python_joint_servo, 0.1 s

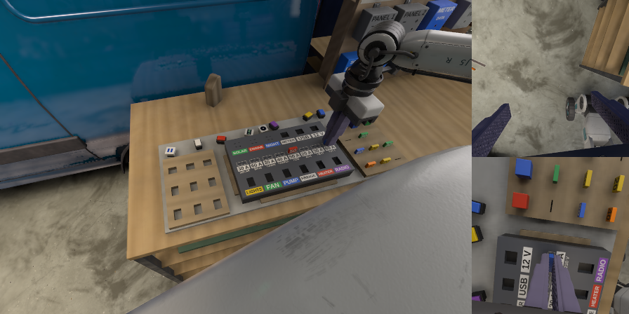R joints 77 88 -86 113 -94 82 -53, 356 -445 64, 0 0 -100, -98 21 0, 6. L joints 122 79 -94 111 -73 114 -133, 349 401 276, 0 0 -100, 20 -98 0, 128. Torso joints 286. Base. Head -28 53. Camera 134 -33 505, 53 -28 -80, -47 -88 0
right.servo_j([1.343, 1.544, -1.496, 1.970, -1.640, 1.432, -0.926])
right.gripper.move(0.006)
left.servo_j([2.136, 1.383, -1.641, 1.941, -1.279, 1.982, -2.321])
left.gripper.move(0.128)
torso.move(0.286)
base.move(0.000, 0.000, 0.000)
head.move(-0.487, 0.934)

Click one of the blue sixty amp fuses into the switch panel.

right.servo_j([1.320, 1.534, -1.513, 1.954, -1.651, 1.398, -0.930])
right.gripper.move(0.000)
left.servo_j([2.135, 1.375, -1.641, 1.936, -1.277, 1.982, -2.317])
head.move(-0.488, 0.933)
